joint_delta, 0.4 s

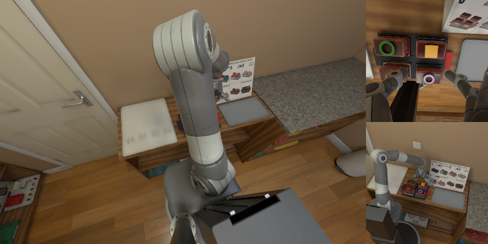R joints -22 26 -59 116 11 62 24, 468 -214 173, -1 0 -100, -5 -100 0, 81, tips 0 -54 176, 30 123 158, 0 50 178, -30 124 158. Torso joints 794. Base. Camera 5 133 790, 51 -19 -84, -34 -94 0

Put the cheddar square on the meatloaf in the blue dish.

R433432447529434512540499t500501500i500502498m500500500r500501499 B500500500
